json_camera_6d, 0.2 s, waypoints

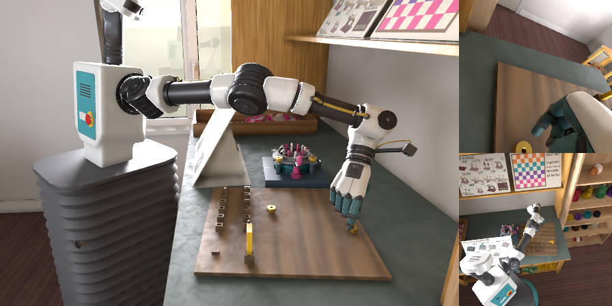R 298 161 805, 2 94 35, -55 30 -78, 22, tips 15 21 124, 15 73 125, 6 44 75, -10 40 66, -21 39 60. Base. Camera 477, -2 -94 -34
{"arm": {"position": [0.298, 0.161, 0.805], "rotation": [0.836, 0.175, -0.521, -0.549, 0.301, -0.780], "gripper": 0.022, "thumb": [0.015, 0.021, 0.124], "index": [0.015, 0.073, 0.125], "middle": [0.006, 0.044, 0.075], "ring": [-0.010, 0.040, 0.066], "little": [-0.021, 0.039, 0.060]}, "base": [0.000, 0.000, 0.000]}

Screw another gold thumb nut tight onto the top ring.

{"arm": {"position": [0.298, 0.175, 0.810], "rotation": [0.836, 0.175, -0.520, -0.549, 0.301, -0.780], "gripper": 0.022, "thumb": [0.015, 0.022, 0.124], "index": [0.015, 0.073, 0.125], "middle": [0.006, 0.044, 0.075], "ring": [-0.010, 0.040, 0.066], "little": [-0.021, 0.039, 0.060]}, "base": [0.000, 0.000, 0.000]}
